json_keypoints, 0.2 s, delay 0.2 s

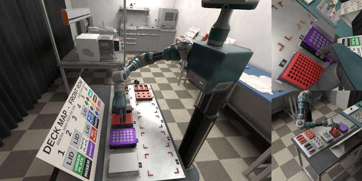R 481 -65 75, 0 0 -100, 19 98 0, 91, tips 15 -6 125, 23 100 125, 6 100 125, -10 40 66, -21 39 59. Base. Camera 595 481 613, -27 -79 -55, -96 29 5
{"arm": {"points": [481.8, -65.2, 194.9, 470.8, -119.6, 74.8, 491.8, -10.3, 75.0], "thumb": [15.3, -6.4, 124.6], "index": [23.4, 99.8, 125.3], "middle": [5.8, 99.8, 125.3], "ring": [-9.8, 40.3, 66.3], "little": [-21.0, 38.7, 59.3]}, "base": [0.0, 0.0, 0.000]}

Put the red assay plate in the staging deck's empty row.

{"arm": {"points": [483.4, -66.4, 166.0, 473.6, -115.6, 45.9, 491.8, -16.4, 46.2], "thumb": [15.3, 1.6, 124.6], "index": [23.5, 94.8, 125.3], "middle": [5.8, 94.8, 125.3], "ring": [-9.8, 40.1, 66.6], "little": [-21.6, 38.7, 59.1]}}
